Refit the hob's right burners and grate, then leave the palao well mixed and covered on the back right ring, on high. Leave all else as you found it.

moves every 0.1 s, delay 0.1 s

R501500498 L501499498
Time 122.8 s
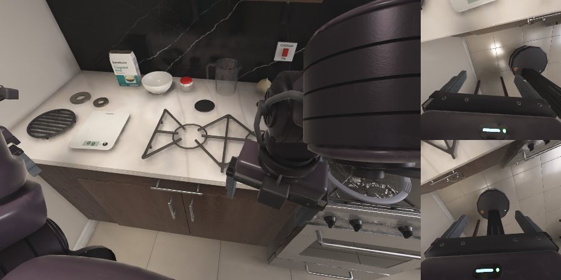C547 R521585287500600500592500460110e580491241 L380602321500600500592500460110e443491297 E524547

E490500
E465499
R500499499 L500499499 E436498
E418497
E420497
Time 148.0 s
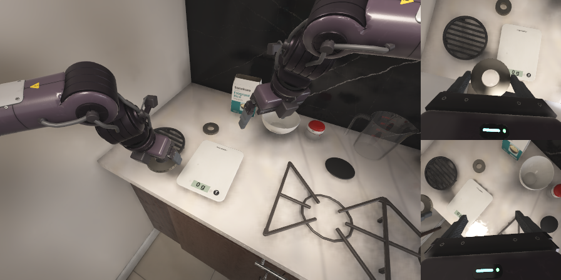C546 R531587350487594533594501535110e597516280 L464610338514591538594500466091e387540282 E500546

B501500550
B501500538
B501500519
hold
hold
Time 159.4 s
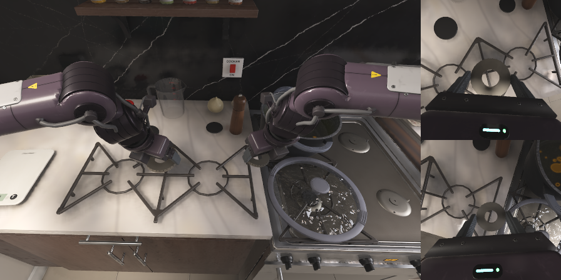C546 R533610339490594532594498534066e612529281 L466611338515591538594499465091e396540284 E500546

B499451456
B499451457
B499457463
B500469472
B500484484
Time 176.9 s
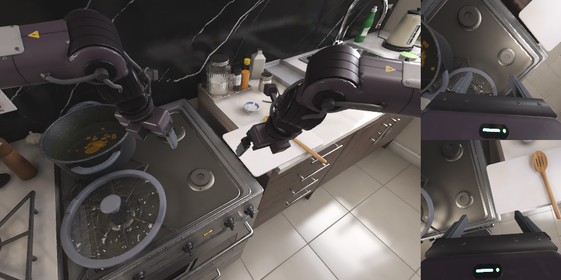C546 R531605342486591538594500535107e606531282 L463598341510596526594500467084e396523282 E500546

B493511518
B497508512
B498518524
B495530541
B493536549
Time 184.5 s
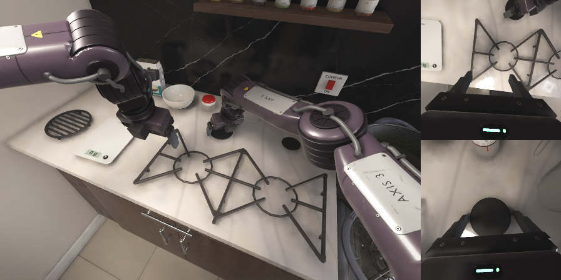C546 R509644400486591538594500534107e549558306 L464598342509596526594500466084e396523283 E500546

hold
hold
hold
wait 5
R502498497
hold
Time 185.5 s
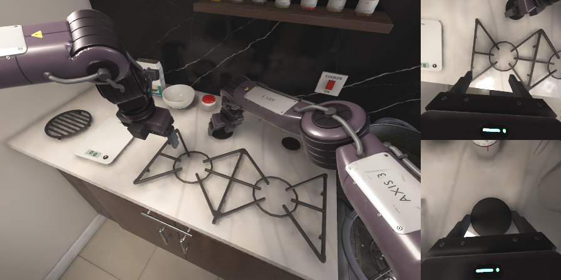C546 R509644400486591539594500534094e549558306 L464598342509596526594500466084e396523283 E500546

hold
hold
R501492497
R502483497
R503470497
R504459495
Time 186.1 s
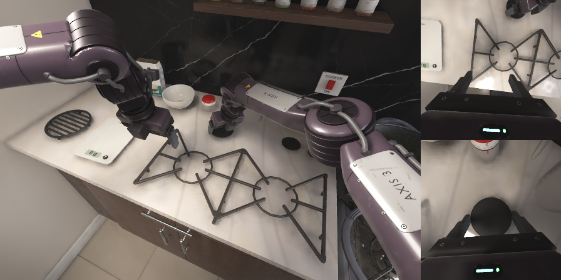C547 R509639399486591539594500534094e552554307 L464598342509596526594500466084e396523282 E500546

R507454486e521470498
R511457475e532468496
R516469462e545475491
R518482452e550483487
R519491448e547489484
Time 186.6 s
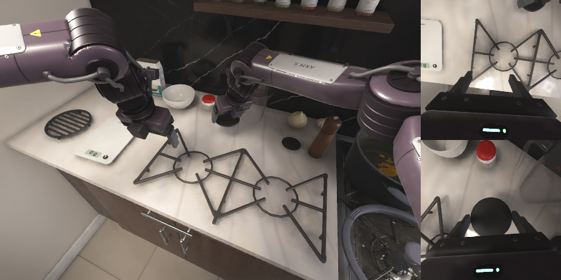C546 R515618387487591539594499534094e575538302 L464598342509596526594500466084e397523283 E500546

R519491448
R519492448
R518492448
R518492448e534496477
R518492449e531496476
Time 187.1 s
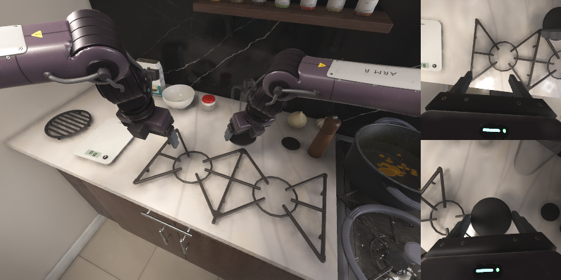C546 R526613356486591540594500534094e597535290 L464598342509596526594500466084e396523283 E500546

R516493452e526499478
R514494457e523500479
R510495469499499500500e515501485
R506497480e510500490
R503499491
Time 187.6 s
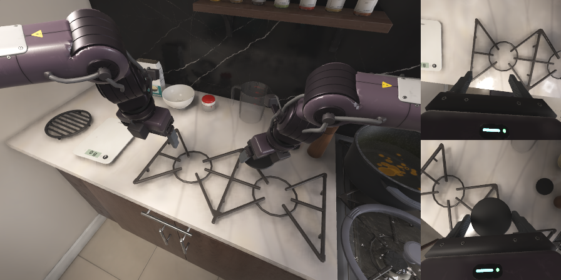C546 R532610338486591539594500535094e608534280 L464598342509596526594500466084e396523283 E500546

R501500497
hold
hold
hold
hold
R499499499
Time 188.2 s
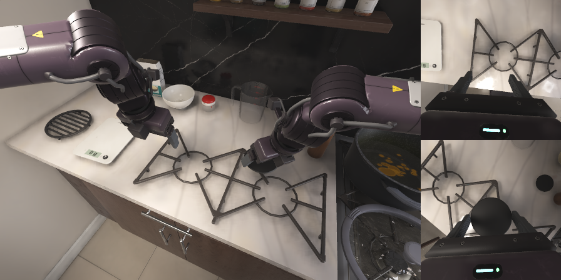C546 R533610337486591538594500535094e609534280 L464598342509596526594500466084e396523283 E500546

R498499500
hold
hold
hold
B500500499
B497493489
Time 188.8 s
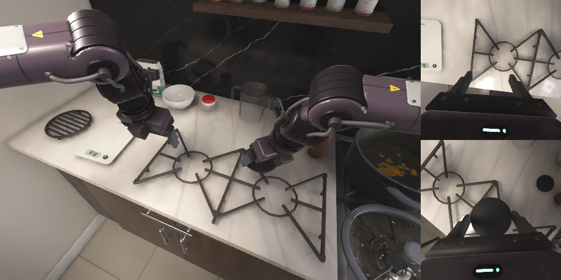C546 R532611337486591538594500535094e608534280 L464598342509596526594500466084e396523283 E500546

B492482472
B488472459
B487469454
B489474461
B494485478
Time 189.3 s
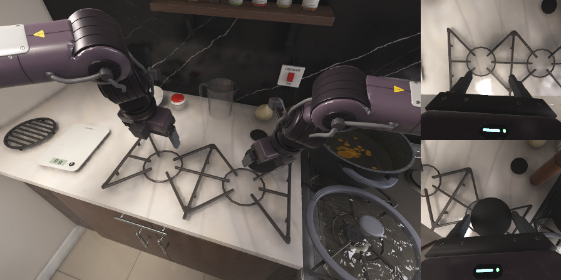C546 R532611337485591539594501535094e606535280 L464597342508596526594501466084e394523283 E500546

B497492488
B497487480
B494477465
B492469455
B493469456
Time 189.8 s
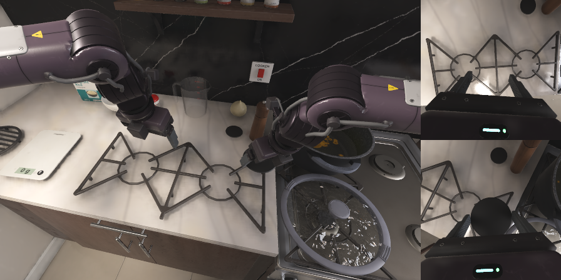C547 R534611337486591538594500535094e608534281 L465598342510596526594499466084e396523281 E500546

B495478469
B498489486
B499490486
B498481471
B497472457
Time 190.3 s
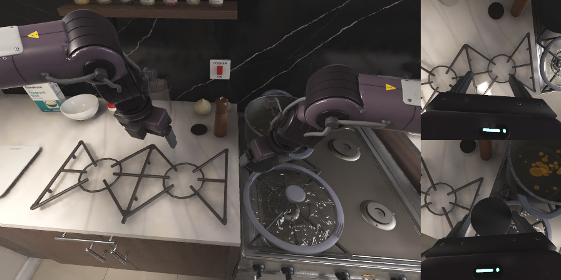C546 R534610337488592538594498535094e611534283 L465599342511596526594498467084e398523281 E500546

B497468454
B497473463
B498485480
B500491488
L480502499 B502485478
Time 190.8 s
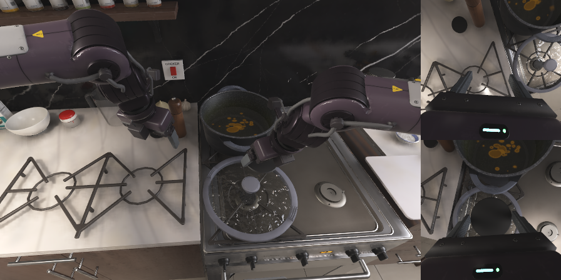C546 R530611337485591538594501535094e604534281 L462597342508596526594501466084e392523283 E500546

R492498500500500499500 B502474463
B502468454
B502469458
B502479473
hold
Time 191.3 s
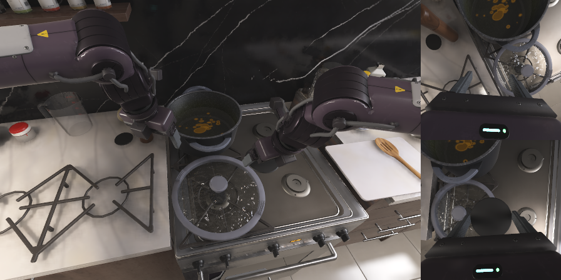C547 R532611336484591538594502534094e604535279 L463597342508596526594502466084e391523282 E500546

hold
hold
hold
hold
hold
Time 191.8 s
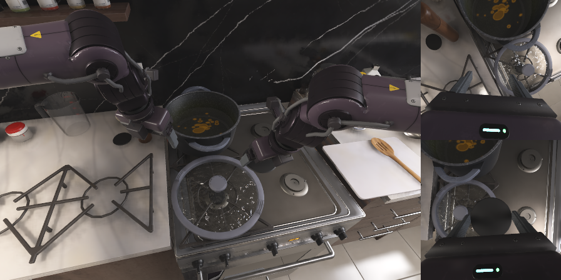C546 R533611337486591538594500535094e610534280 L464598342509596526594500466084e397523283 E500546

hold
hold
hold
hold
R500499499 L494500502500501500500e501497499
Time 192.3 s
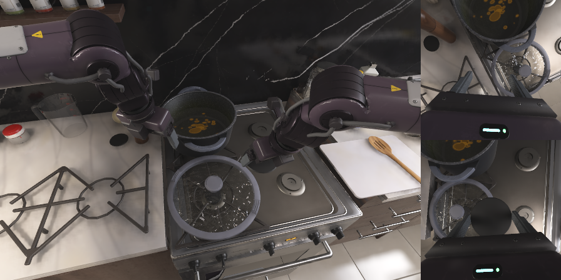C546 R533610337486591538594500535094e609534280 L464598342509596526594500466084e397523283 E500546

L489501506500502500500e498494495
L477502512500504500500e492499492
L465503518500506500500e487506491
L456505521500507500500e486510492
L452506523500507500500e487512494
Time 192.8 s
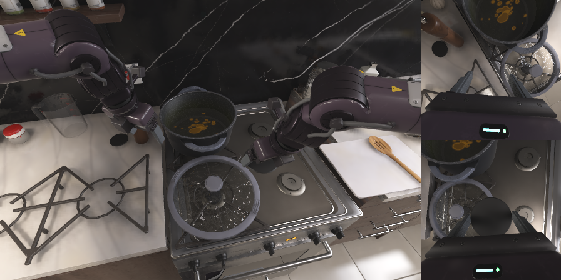C546 R533611337485591538594500535094e609535280 L446600352512596525590500457084e391524278 E500546

L452506524500507500500
L453505524501507500500
L454505524501507500500
L454505523500507500500
L453505524500507500500e508501509
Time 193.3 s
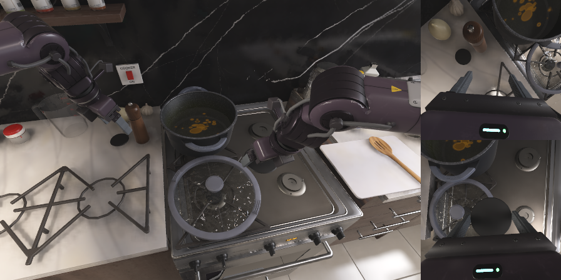C546 R533611337486591538594500535094e609534280 L419604366516596522583499445084e387529277 E500546

L454506524501507501500e513502515
L457510525501507501500e516510521
L463519525501507500500e520521528
L478533523
L493544520
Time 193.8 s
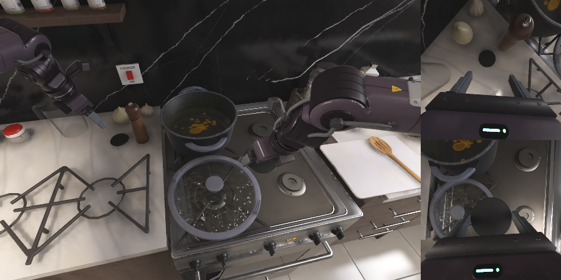C546 R533611337486591538594500535094e609534280 L401613378519596521577499436084e396536288 E500546

L504545516500500501500
L510541511
L510530506
L506518503
L503507500
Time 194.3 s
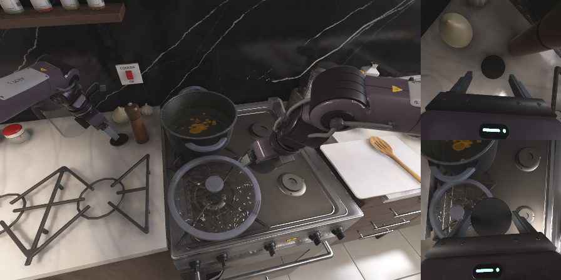C546 R533610336486591538594500535094e609534280 L403633385518596521577499436084e404548296 E500546

hold
L501499498
hold
hold
hold
hold
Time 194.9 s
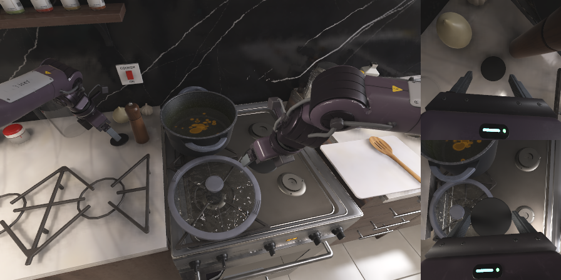C546 R533611337486591538594500535094e609534280 L403633385518596521577499436084e404548296 E500546

hold
L502498497
L503498496
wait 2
L500499498
L501500498
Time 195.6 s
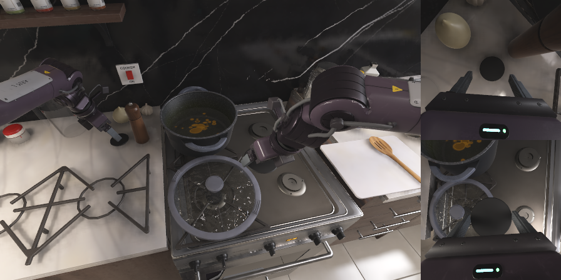C546 R533610337486591538594500535094e609534280 L404633385518596521577500436084e404548296 E500546

L503504499
L506509501
L507514502
L507518502
L505517501
